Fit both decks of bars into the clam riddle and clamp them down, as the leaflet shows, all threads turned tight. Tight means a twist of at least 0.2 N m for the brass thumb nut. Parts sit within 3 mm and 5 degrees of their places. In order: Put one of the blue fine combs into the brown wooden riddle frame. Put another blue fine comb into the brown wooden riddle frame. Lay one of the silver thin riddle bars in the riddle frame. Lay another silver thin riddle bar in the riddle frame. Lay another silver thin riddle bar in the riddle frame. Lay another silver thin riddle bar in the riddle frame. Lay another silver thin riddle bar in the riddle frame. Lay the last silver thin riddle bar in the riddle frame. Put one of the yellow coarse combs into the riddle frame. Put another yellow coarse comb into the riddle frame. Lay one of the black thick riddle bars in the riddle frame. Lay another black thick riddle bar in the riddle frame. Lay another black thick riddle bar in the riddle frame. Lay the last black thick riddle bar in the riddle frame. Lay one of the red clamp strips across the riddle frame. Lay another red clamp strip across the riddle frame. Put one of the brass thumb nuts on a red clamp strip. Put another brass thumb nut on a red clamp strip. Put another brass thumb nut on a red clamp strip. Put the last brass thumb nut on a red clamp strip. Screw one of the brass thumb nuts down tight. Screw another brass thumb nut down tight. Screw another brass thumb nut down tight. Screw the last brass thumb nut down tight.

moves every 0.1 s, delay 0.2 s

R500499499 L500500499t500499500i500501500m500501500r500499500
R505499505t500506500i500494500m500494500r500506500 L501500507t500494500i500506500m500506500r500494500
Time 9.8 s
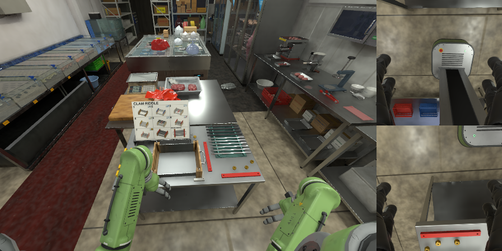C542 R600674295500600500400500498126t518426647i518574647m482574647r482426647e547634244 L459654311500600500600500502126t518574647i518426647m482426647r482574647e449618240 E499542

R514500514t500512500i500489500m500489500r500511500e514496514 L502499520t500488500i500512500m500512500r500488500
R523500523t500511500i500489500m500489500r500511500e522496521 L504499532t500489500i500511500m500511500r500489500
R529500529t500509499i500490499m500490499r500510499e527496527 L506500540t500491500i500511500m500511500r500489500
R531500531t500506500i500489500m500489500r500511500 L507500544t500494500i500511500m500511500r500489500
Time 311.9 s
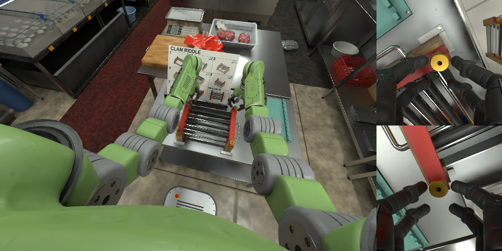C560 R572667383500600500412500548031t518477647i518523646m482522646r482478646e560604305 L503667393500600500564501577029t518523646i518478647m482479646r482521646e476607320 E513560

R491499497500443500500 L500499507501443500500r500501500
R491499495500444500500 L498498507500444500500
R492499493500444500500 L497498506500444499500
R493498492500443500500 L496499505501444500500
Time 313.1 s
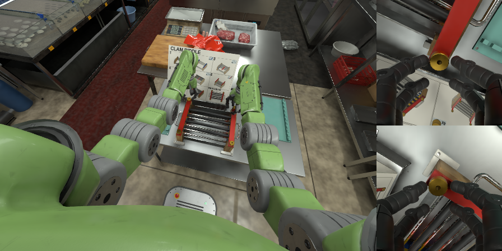C560 R566667376500600500548500412030t518477647i518523647m482523647r482477647e557605299 L499667400500600500404500472029t518523646i518478647m482478646r482523646e475603326 E513560

R508500494500443500500 L494500491500444500500
R508499496500444500500 L496498492500445500500
R507499497500452500500 L497499492500452500500
R506499499500462500500 L498499492500463500500
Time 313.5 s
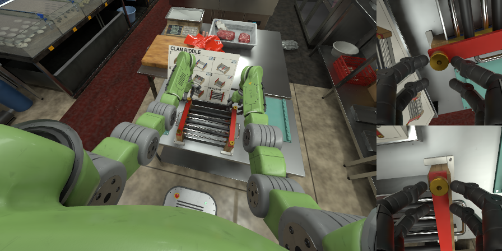C560 R569667374500600500598500479030t518477647i518523647m482523647r482477647e558603297 L496667398500600500458500409029t518523646i518478647m482478646r482523646e474608324 E513560

R503499499500478500500 L499499495500478500500
R501499499500492500500
L500499498
hold
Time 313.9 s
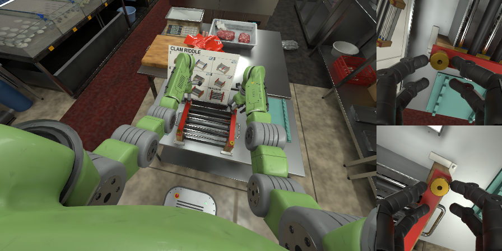C560 R571667374500600500597500525030t518477647i518523647m482523647r482477647e559601297 L495667396500600500503500400029t518523646i518478647m482478646r482523646e473611322 E513560

Rt500503500i500498500m500497500r500503500 L500499498500500500500t500498500i500502500m500502500r500498500
Rt500506500i500495500m500495500r500505500 Lt500495500i500505500m500505500r500496500
Rt500506500i500495500m500494500r500505500 Li500505500r500496500
Rt500506500i500495500m500494500r500505500 Lt500495500i500505500m500505500r500496500
Rt500504498i500493498m500494498r500506498 Lt501500500i500500499m500504500r500496500
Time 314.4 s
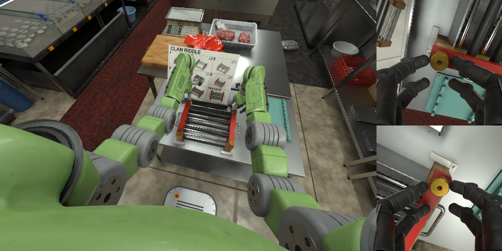C560 R571667374500600500597500525025t518480647i518521647m482520647r482480647e559600297 L495667396500600500503500400025t518520646i518479647m482479646r482521646e473611322 E513560

Rt500513494i500481492m500483492r500518492 L499499499t500499500i500502499m500501500r500498500
Rt500519491i500471486m500475487r500525487 Lt500490496i500515494m500512495r500488495
Rt500517492i500474488m500482491r500518491 Lt500480492i500528488m500524488r500476489
R499498498500502500500t500518492i500473488 L499499498500502500500t500474487i500535481m500530482r500470483
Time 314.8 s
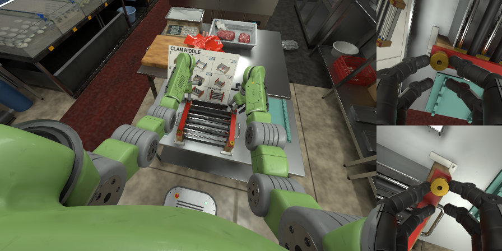C560 R571667374500600500597500525019t518483646i518519647m482510644r482489644e559601297 L495667396500600500503500400023t519519647i518480647m482484646r482517646e473611322 E513560

R498498498500513500500t500518493i500474489m500488495r500512495 L499498500500513500500t500476488i500533483m500520489r500481489
R496498498500527499500t500517493i500475489 L500498502500526500500t500477490i500532485m500518491r500483491
R493498499500541499500m500489495 L501498504501540500500t500479491i500530486m500516492r500484492
R492498500500551500500t500516493i500478491m500490495r500510495 L503498506501551500500t500480491i500529486m500515492r500485492
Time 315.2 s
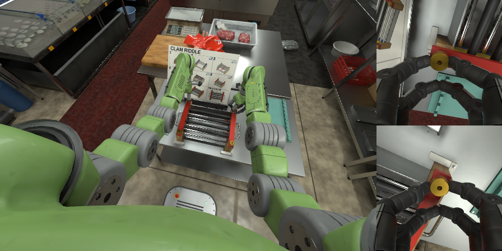C560 R570667374500600500599500517018t518484646i518518646m482505642r482494642e559601297 L495667396500600500495500400018t519517646i518483646m482495641r482506642e473611322 E513560

R492498502501555500500t500515494i500479492m500491496r500509496 L505498505500555500500t500481492i500528487m500513493r500487493
R492498503501556500500t501514494i500480492m500492496r500508496 L506499504500556500500t500482492i500526488m500512494r500488494
R494498504500557500500t501514495i500481492m500493497r500507497 L507499503500556500500t499483493i500525490m500511495r500489495
R495498506500557500500t500513495m500494497r500506497 L508498501500556500500i500524490
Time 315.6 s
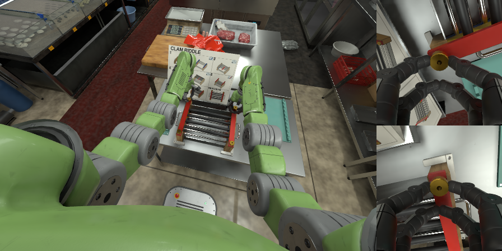C560 R567667375500600500586500449018t518483646i518518647m482506643r482494643e558604298 L497667399500600500432500427018t519517646i518483646m482495642r482506642e474607325 E513560

R497499506500556500500t500513495i500482493 L508498499500556500500t499484493m500510495r500490495
R499498506501557500500i500483494m500495498r500505498 L508498497500556500500t500484494i501523491m500509496r500491496
R501498506500557500500t500512495i500484494 L508498495500556500500t500485494i501522491
R502499506500557500500m500496498 L507498494500556500500i501522491m500508496r500492496
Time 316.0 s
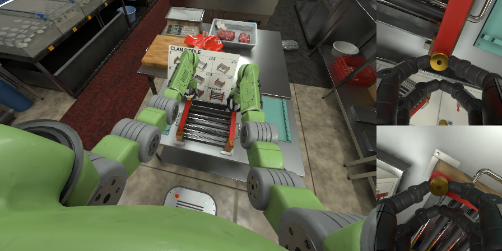C560 R565667378500600499518499402019t518483647i518518647m482506643r482494643e557604301 L500667400500600500400500503019t518517646i518482646m482495642r482506642e476602326 E513560

R504498505500556499500t500512496i500485494r500504498 L506498492500556500500i501521491
R505498504500556499500 L505498491501556500500t500486495i501521492m500507497r500493497
R507498502500557500500m500496498 L503498490500556499500i501520492
R508498501500557500500 L501498489500556500500i501520492m500506497r500494497
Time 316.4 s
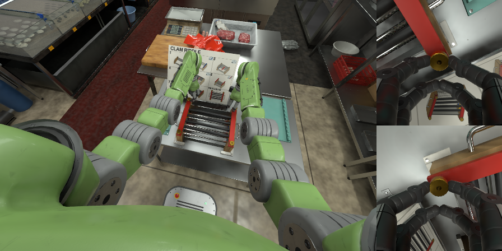C560 R566667381500600500439500421019t518483647i518518647m482506643r482494643e557603304 L503667399500600500435500576019t518517647i518482647m482495643r482506643e477602325 E513560

R508499499500557500500t501511496i500486495m500497499r500503499 L499499489500556500500t500487495i501519493r500494498
R508498497501557500500t501510496i500487495m500498499r500502499 L498499489500556500500t500488495i501518494m500505498r500495498
R508498495500556500500 L496499490500556500500i501517494m500504498r500496498
R507498494500556500500i500488495m500499499r500501499 L494499491500556500500t499489495i501516494m500503498r500497498
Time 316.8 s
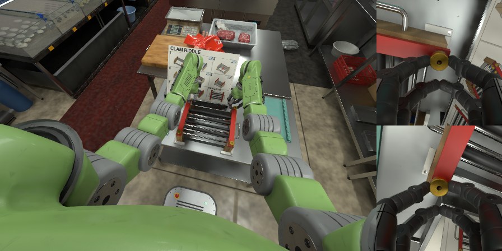C560 R570667383500600500400500505019t518483647i518518647m482506643r482494643e559603306 L504667395500600500524500597019t519517647i518482647m482495643r482507643e477606321 E513560

R506498492500557500500 L492499492500556500500t499489496i501516494m500503499r500497499
R505498491500557500500i500487495m500498499r500502499 L491498494500556500500i501516494
R503498490500556500500t500511496i500485495m500497499r500504499 L491498496500556500500t500487495i501518493m500505498r500494498
R501498490500556500500i500484494m500495499 L491499497500556500500i501518493
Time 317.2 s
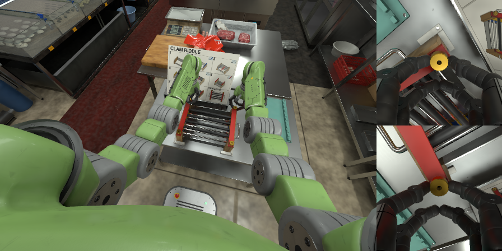C560 R573667382500600500430500572019t518483647i518518647m482507643r482493643e560605305 L502667392500600500583500555019t518517647i518482647m482494643r482507643e475607319 E513560

R499498490500557500500m500495498r500505498 L490499499500556500500t500488495i501517494r500496498
R498498490500556500500m500496498r500504498 L491499501500555500500i501517494m500504498e497495503
R497498491500548500500i500486495m500497499r500503499 L493499502500548500500t500489495i501516494m500503498r500497498e498495503
R497498493500537500500t501510496m500498499r500502499 L494498502500538500500t500489496i501516495e499494503
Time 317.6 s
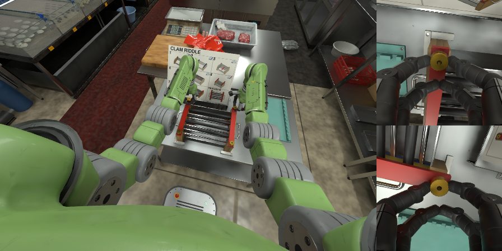C560 R574667378500600500508500600019t518483647i518518647m482506643r482494643e561610302 L499667391500600500597500475019t518517647i518482647m482494643r482507643e474606318 E513560

R497498496500522500500 L497498501500522500500i501517494m500504498e499495503
Rt501509496i499487495m500499499r500501499 Lt500486495i501519493m500506498r500494498
Li501519492m500506497
Rm500498499r500502499 Li501518493
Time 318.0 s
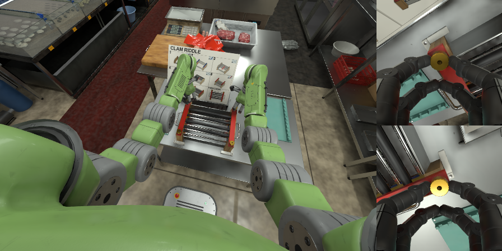C560 R573666376500600500559500580019t518483647i518518647m482507643r482493643e560612300 L496666393500600500569500427019t519518647i518482647m482494643r482507643e473604319 E513560

Rt500508497i500488496r500503499 Lt500490496i501515495m500504498r500496498
Rt500503499i500495499m500499500r500501500 Lt500496498i500506498m500502499r500498499
R500498499501497500500t500499500i500501500m500501500r500499500 L499499498500498500500t500501500i500499500m500499500r500501500
R500498500501488500500t500499500i500501500r500498500 L501499497500489500500t500501500i500499500m500499500r500501500
R501499501500477500500t500499500i500502500m500502500r500498500 L502499496500477500500t500501500i500498500m500498500r500502500
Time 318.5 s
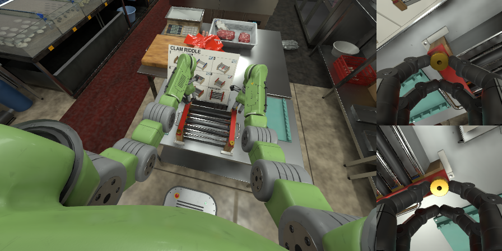C560 R573666376500600500560500580020t518483647i518519647m482507643r482493643e560612300 L496666393500600500569500427020t519518647i518482647m482494643r482507643e473604319 E513560

R502499504500462500500t500498500i500502500m500503500r500497500 L504499496500463500500t500502500i500498500m500498500r500502500
R502499506500450500500t500495500i500505500m500507501r500493501 L507499496500451500500t500505500i500496500m500493501r500507501
R500499507500445500500i500504499m500510502r500490502 L508499496500446500500i500497499m500489502r500510502
R498499507500444500500t500498499i500501499m500510502r500490502 L508500498501444500500t500501499m500489502r500510502
